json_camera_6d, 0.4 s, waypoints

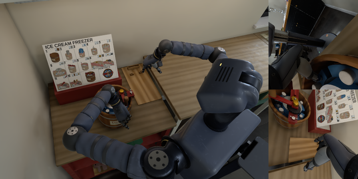R 108 -114 1098, 23 55 80, -95 -6 32, 68, tips 15 -10 124, 15 102 125, 6 44 74, -10 40 66, -21 39 60. L -58 175 1031, 28 38 88, -35 -81 47, 66, tips 16 7 123, 15 -104 124, 6 -44 74, -9 -40 66, -21 -39 60. Base. Camera 1063, 6 -62 -78
{"right": {"position": [0.108, -0.114, 1.098], "rotation": [-0.221, 0.833, -0.506, -0.947, -0.060, 0.315], "gripper": 0.068, "thumb": [0.015, -0.010, 0.124], "index": [0.015, 0.102, 0.125], "middle": [0.006, 0.044, 0.074], "ring": [-0.010, 0.040, 0.066], "little": [-0.021, 0.039, 0.060]}, "left": {"position": [-0.058, 0.175, 1.031], "rotation": [-0.891, 0.444, 0.092, -0.355, -0.810, 0.467], "gripper": 0.066, "thumb": [0.016, 0.007, 0.123], "index": [0.015, -0.104, 0.124], "middle": [0.006, -0.044, 0.074], "ring": [-0.009, -0.040, 0.066], "little": [-0.021, -0.039, 0.060]}, "base": [0.000, 0.000, 0.000]}

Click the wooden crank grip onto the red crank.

{"right": {"position": [0.108, -0.113, 1.098], "rotation": [-0.221, 0.833, -0.506, -0.947, -0.060, 0.315], "gripper": 0.068, "thumb": [0.015, -0.010, 0.124], "index": [0.015, 0.103, 0.124], "middle": [0.006, 0.045, 0.075], "ring": [-0.010, 0.041, 0.065], "little": [-0.021, 0.039, 0.060]}, "left": {"position": [-0.056, 0.174, 1.020], "rotation": [-0.889, 0.450, 0.089, -0.360, -0.805, 0.472], "gripper": 0.066, "thumb": [0.017, 0.008, 0.124], "index": [0.015, -0.103, 0.125], "middle": [0.006, -0.043, 0.075], "ring": [-0.010, -0.040, 0.066], "little": [-0.021, -0.039, 0.060]}, "base": [0.000, 0.000, 0.000]}
